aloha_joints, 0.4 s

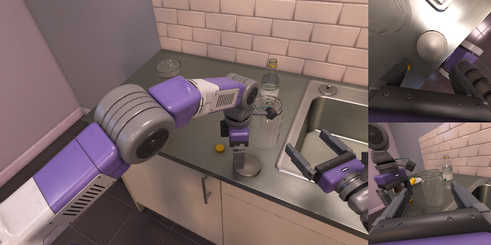R joints 56 50 23 100 80 60 19, 542 -278 1075, 74 67 2, 67 -74 0, 94. L joints -42 75 -32 58 16 61 128, 536 -102 993, 0 0 -100, -95 -30 0, 94. Torso joints 332. Camera 59 -197 1594, 64 34 -69, 36 -93 -12
[-0.733, 1.308, -0.565, 1.018, 0.276, 1.070, 2.233, 1.00, 0.985, 0.877, 0.400, 1.752, 1.404, 1.055, 0.324, 1.00, 0.332]

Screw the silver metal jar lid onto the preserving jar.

[-0.726, 1.338, -0.562, 0.973, 0.278, 1.084, 2.246, 1.00, 0.984, 0.877, 0.401, 1.754, 1.408, 1.052, 0.320, 1.00, 0.332]
